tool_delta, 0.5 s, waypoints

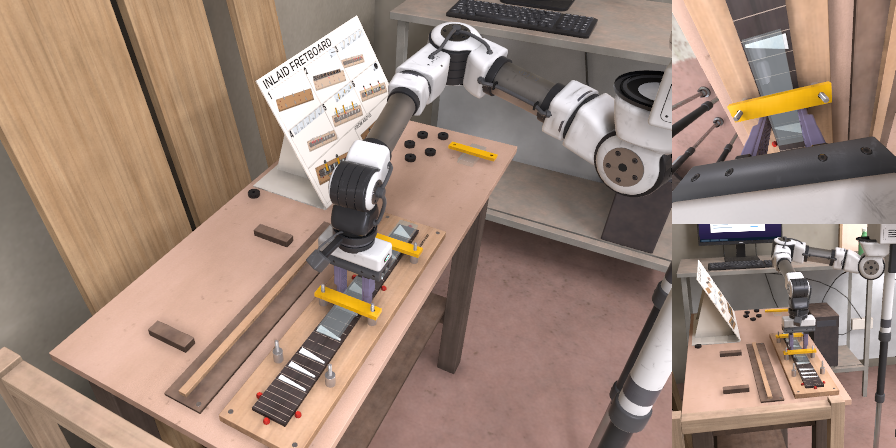R 18 713 712, -1 100 1, -87 -1 49, 37. Base. Camera 753, -1 62 79, 100 2 0

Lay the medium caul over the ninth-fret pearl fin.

R500500501500500500516 B500500500
